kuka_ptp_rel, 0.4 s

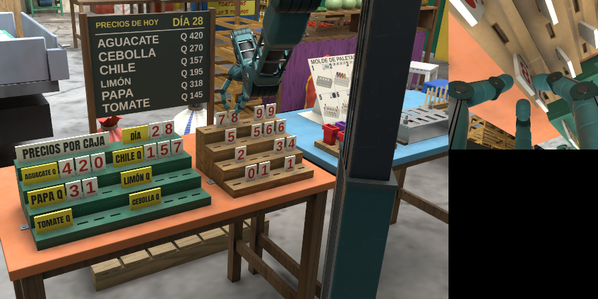R joints 70 34 79 -12 -88 -139, 266 -472 212, 19 17 -97, 32 92 23, 28, tips 0 -22 152, 19 11 153, -20 11 152. Torso joints 808. Base. Camera 60 1063 709, 14 -91 -39, -99 -16 2

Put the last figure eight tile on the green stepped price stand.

PTP_REL {A1 0.15, A2 -0.50, A3 -2.12, A4 0.04, A5 2.58, A6 0.45}
GRIP(28.0)
